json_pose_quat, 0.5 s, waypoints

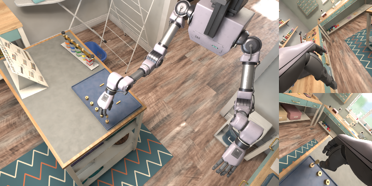R 715 -241 164, 1 0 -100, 100 10 1, 27, tips 15 26 125, 22 68 126, 5 68 125, -11 40 66, -27 38 59. L 592 425 293, 0 0 -100, -100 0 0, 96, tips 15 12 123, 26 -105 124, 5 -106 125, -16 -106 122, -40 -102 103. Base. Camera 1149 233 1292, -49 -30 -82, -62 78 9
{"right": {"position": [0.715, -0.241, 0.164], "rotation": [0.002, 0.671, 0.741, 0.003], "gripper": 0.027, "thumb": [0.015, 0.026, 0.125], "index": [0.022, 0.068, 0.126], "middle": [0.005, 0.068, 0.125], "ring": [-0.011, 0.040, 0.066], "little": [-0.027, 0.038, 0.059]}, "left": {"position": [0.592, 0.425, 0.293], "rotation": [0.000, -0.707, 0.707, 0.000], "gripper": 0.096, "thumb": [0.015, 0.012, 0.123], "index": [0.026, -0.105, 0.124], "middle": [0.005, -0.106, 0.125], "ring": [-0.016, -0.106, 0.122], "little": [-0.040, -0.102, 0.103]}, "base": [0.000, 0.000, 0.000]}

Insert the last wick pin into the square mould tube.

{"right": {"position": [0.715, -0.243, 0.105], "rotation": [0.001, 0.671, 0.741, -0.001], "index": [0.022, 0.068, 0.125]}}
